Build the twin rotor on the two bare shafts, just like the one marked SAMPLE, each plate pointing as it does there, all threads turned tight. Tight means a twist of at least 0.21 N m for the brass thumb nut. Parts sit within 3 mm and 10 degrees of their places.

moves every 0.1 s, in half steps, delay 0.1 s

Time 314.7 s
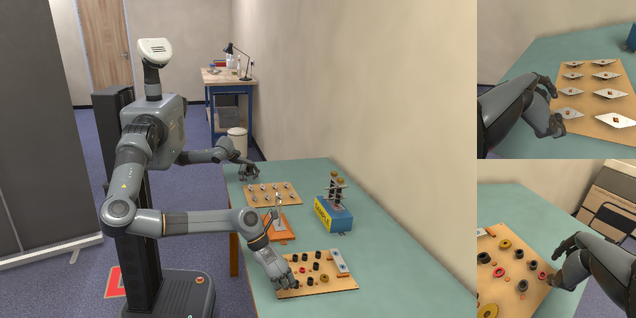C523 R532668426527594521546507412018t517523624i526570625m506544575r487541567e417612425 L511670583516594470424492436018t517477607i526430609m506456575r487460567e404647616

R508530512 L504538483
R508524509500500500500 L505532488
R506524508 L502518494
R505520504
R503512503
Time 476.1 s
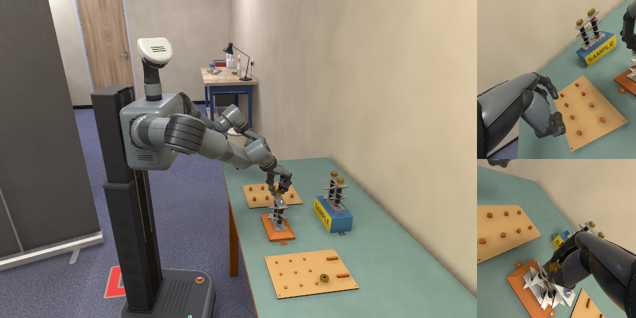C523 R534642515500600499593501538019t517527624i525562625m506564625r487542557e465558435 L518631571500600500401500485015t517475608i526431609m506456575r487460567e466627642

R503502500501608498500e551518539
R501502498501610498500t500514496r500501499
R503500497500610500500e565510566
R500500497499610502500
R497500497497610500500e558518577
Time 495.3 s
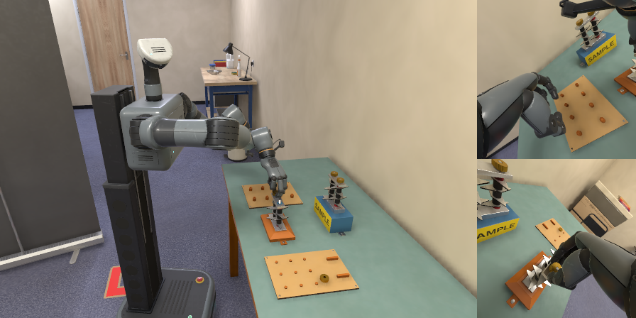C523 R534643514500600500541500409019t516527624i525561625m506564625r486543556e486565459 L519631571500600500401500485015t517475608i526431609m506456575r487460567e466627642

R501500498500498500500t501507499i500498499m500497499
R500500497500496500500t500499500i500499500m500499500
R500498497500496500500i500501500m500501500
R498498499500496500500t500499500i500502500m500502500
R498500499500496500500t500500499i500503500m500503500
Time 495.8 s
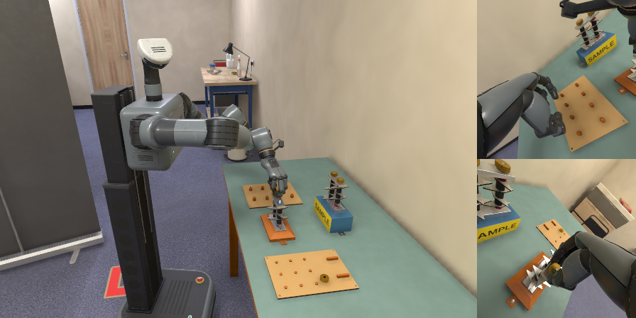C523 R535643514500600500544500410024t516524624i525562625m506565625r486543556e486565459 L518631571500600500401500485015t517475608i526431609m506456575r487460567e466627642

R498500499500488500500t500499500i500503500m500504500
R500500500500452500500t500496500i501509500m500505500r500499504
R502498501500412500500t500497500i501507500r500499505
R502498501500394500500r500500506e450476432
R499498502500390500500t500501500r500499506
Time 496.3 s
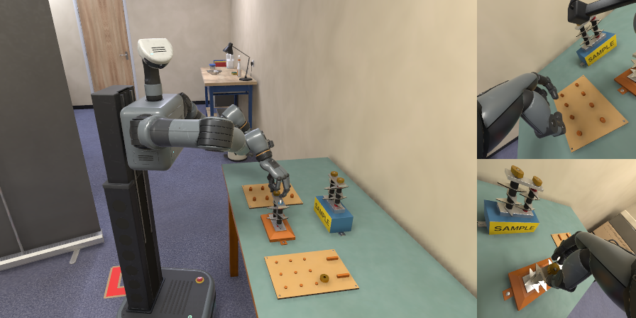C523 R535643514500600499585500447034t516520624i526571625m506571625r487542561e479562448 L518631571500600500401500485015t517475608i526431609m506456575r487460567e466627642

R500498503500390500500t500502500r500499505
R500500503502390501500r500498504e434488438
R499500502502390501500r500499502
R499498502503394500500e463470479
R499496502503420500500
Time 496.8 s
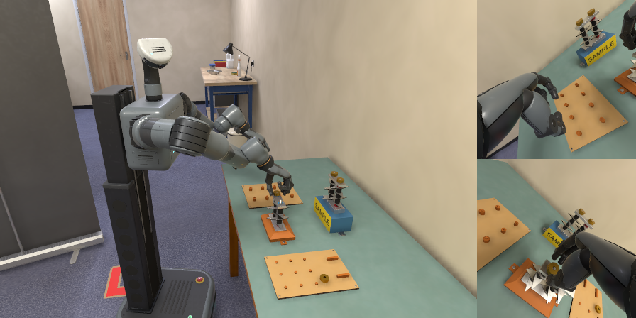C523 R534643515499600499589501545033t517522624i526571625m506571625r487540566e465557436 L518631571500600500401500485015t517475608i526431609m506456575r487460567e466627642

R502496501501450498500
R500498503501464498500
R500498503502466501500
R500498503502466501500
R502498501500466500500
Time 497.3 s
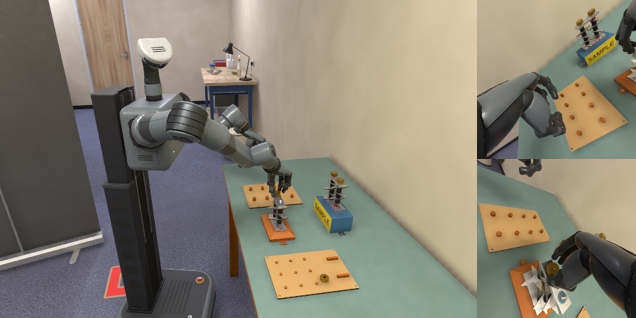C523 R534643515500600500565500576033t517522624i526571625m506571625r487540566e466548440 L518631571500600500401500485015t517475608i526431609m506456575r487460567e466627642

R501498498498466499500e510486516
R500500500500462500500
R496502499500458503500t500502500
R495502496499458502500
R497502497499458502500
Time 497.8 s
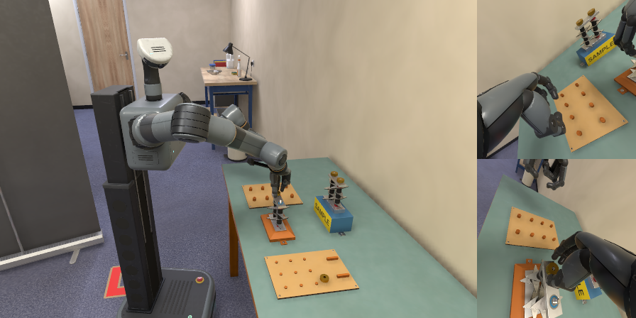C523 R534643515501600500534500594032t517523624i526571625m506571625r487540566e468554439 L518631571500600500401500485015t517475608i526431609m506456575r487460567e466627642

R498500499499448502500
R498500499500422500500
R497502497500400500500t500499500
R498504496500392503500e559544557
R500502497500390503500
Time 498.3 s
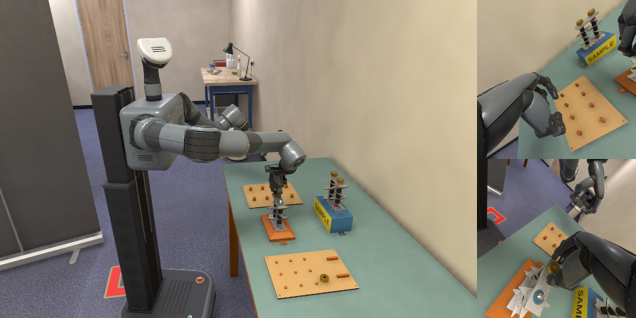C523 R534643514501600501459500591032t517523624i526571625m506571625r487540566e478568445 L518631571500600500401500485015t517475608i526431609m506456575r487460567e466627642

R500500500500390500500
R498502499497390500500e549518582
R500502497497390500500e544502585
R500500497497408500500
R501500498496452499500
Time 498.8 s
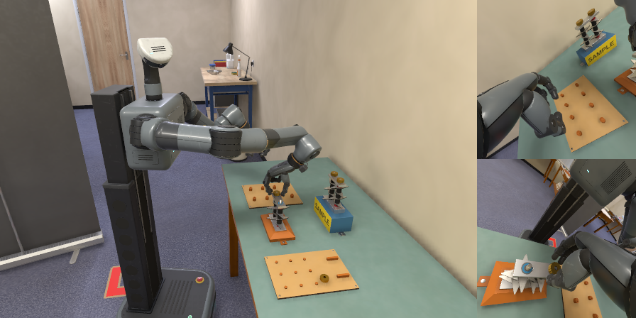C523 R534643514499600502401499516033t517522624i526571625m506571625r487540566e490572465 L519631571500600500401500485015t517475608i526431609m506456575r487460567e465626642

R501500498497486497500
hold
R500500497
hold
Rt500503500i500498500m500498500
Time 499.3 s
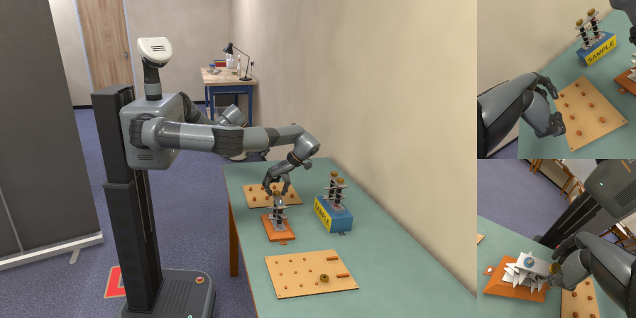C523 R534643513500600501400500509033t517522624i526571625m506571625r487540566e490572466 L518631571500600500401500485015t517475608i526431609m506456575r487460567e465626642

R500500500500502500500t500506500i499494500m500495500
R498500499500504500500m500495500
Rt500506500i499494500m500495500
Rt500500499i499494500m500495500
Ri499494500m500499500
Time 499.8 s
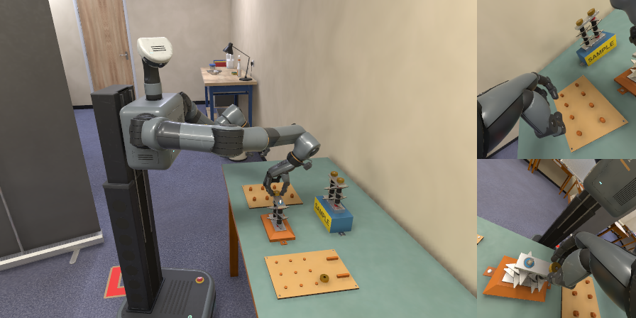C523 R534643513500600501401500511022t516526624i525564625m506566625r487540566e490572465 L519631571500600500401500485015t517475608i526431609m506456575r487460567e465626642

hold
Rt501509499i500498499m500498499
Rt502514498i500497498m500495498r500500497
Rt501510499i500498499m500497499
Rt501509498i500497499m500496499r500500497
Rt501510498i500495499m500495498r500500497
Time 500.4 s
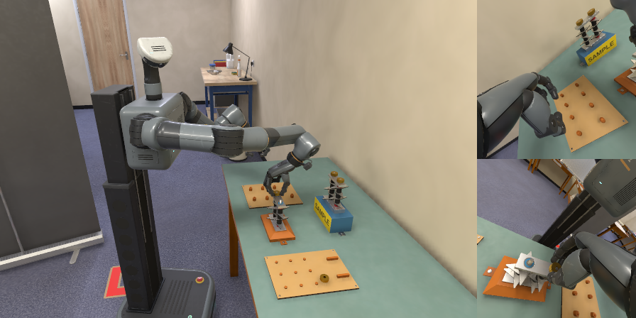C523 R534643513500600501401500511021t516527624i525563625m506565625r487540564e490572465 L519631571500600500401500485015t517475608i526431609m506456575r487460567e465626642

R499500502500504500500t501511497r500500497
R499500502500538500500r500500497e492492481
R500500503500582500500m500495498r500500497
R502498501500604500500m500494498e462484430
R500498500500608500500t501512497i500494498m500493498r500501498
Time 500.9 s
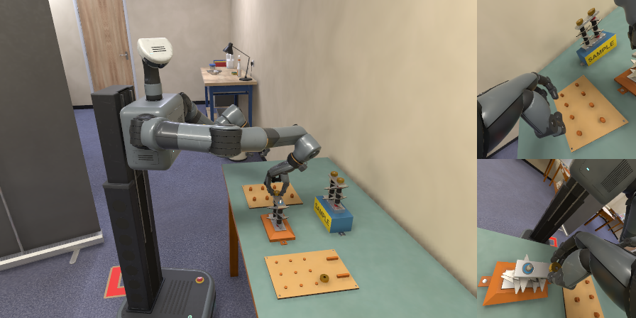C523 R534643514500600500413500550020t516527624i525563625m506565625r487540559e485570456 L518631571500600500401500485015t517475608i526431609m506456575r487460567e466627642

R502498501500608500500t501513497i499493498r500501498e446474424
R503498503501610498500t502514497m500492497e441462430
R504496501501606498500r500501499
R503496500501602498500e448446459
R503496500501582498500r500502499
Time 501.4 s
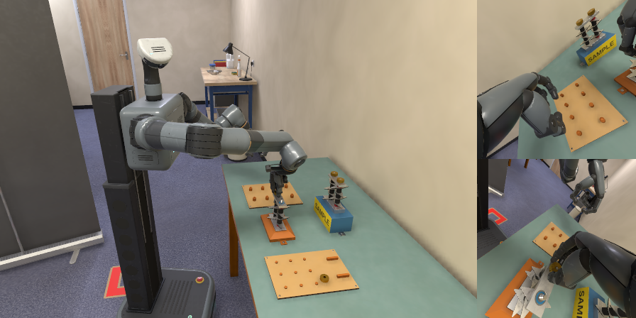C523 R534643515500600499497501600020t516528624i525563625m506565625r487541557e471560440 L518631571500600500401500485015t517475608i526431609m506456575r487460567e466627642

R502496501501554498500
R502498501501538498500e488460505
R503496503500532497500
R503496503500530497500
R502496501501532498500
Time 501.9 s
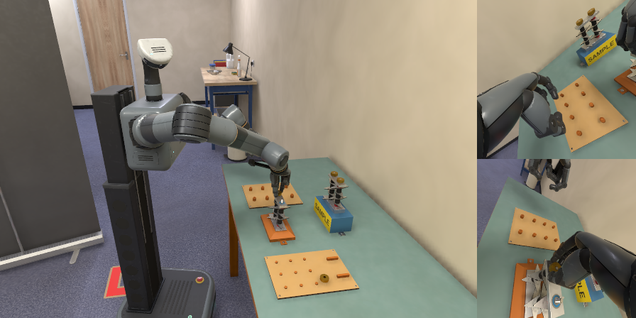C523 R534643515500600500542500591020t516528624i525562625m506565625r486543556e468548442 L519631571500600500401500485015t517475608i526431609m506456575r487460567e466627642

R502496501501532498500e504438539
R503496500498528499500e501460527
R499496502500526500500e494498495
R497498500500526500500
R500498497501526498500t501513497
